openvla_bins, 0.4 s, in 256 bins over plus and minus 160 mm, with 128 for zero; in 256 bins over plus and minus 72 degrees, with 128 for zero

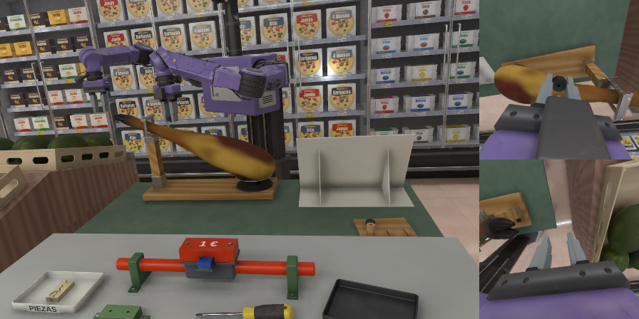R -583 -212 1596, 9 95 29, -98 3 20, 33. L -253 -153 1397, 9 95 29, -84 -8 53, 26. Base. Camera 1383, -9 -95 -29

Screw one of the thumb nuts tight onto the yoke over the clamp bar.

128 128 128 128 128 128 90 67 101 161 128 129 128 1 128 128 128
